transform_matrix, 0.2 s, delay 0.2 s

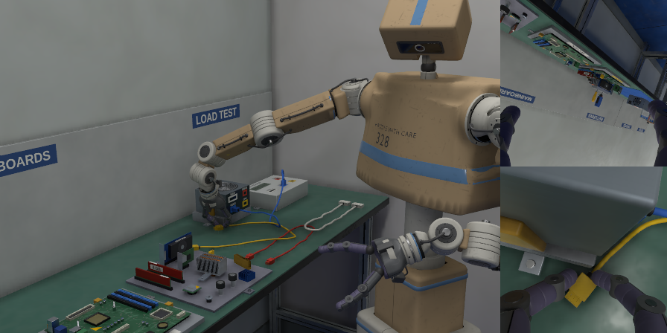R 359 -603 19, -35 -31 -88, -67 74 1, 14, tips 0 -15 146, 0 16 147. L 441 215 188, 83 -43 -35, 27 87 -42, 126, tips 0 75 146, 0 -74 147. Base. Camera 1032 1083 689, -41 -88 -25, -90 43 -2
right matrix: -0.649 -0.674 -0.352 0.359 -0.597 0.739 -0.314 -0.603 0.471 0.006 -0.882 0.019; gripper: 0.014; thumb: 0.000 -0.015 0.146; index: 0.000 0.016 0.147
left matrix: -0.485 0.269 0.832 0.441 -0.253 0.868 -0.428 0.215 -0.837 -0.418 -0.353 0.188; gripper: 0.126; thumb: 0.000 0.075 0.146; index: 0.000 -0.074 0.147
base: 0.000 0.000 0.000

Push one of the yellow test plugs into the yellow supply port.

right matrix: -0.634 -0.704 -0.319 0.387 -0.632 0.710 -0.311 -0.575 0.445 0.005 -0.895 0.019; gripper: 0.001; thumb: 0.000 -0.008 0.143; index: 0.000 0.004 0.143
left matrix: -0.485 0.269 0.832 0.441 -0.253 0.868 -0.428 0.215 -0.837 -0.418 -0.352 0.188
